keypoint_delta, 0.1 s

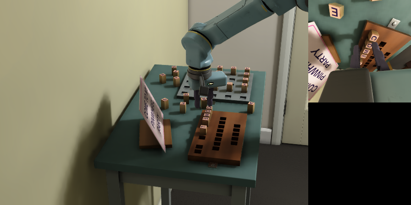R 109 634 1192, 0 100 0, 97 0 26, 27. Camera 1516, -2 47 89, 100 4 0

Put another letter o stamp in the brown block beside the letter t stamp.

R505501549505500489495500513
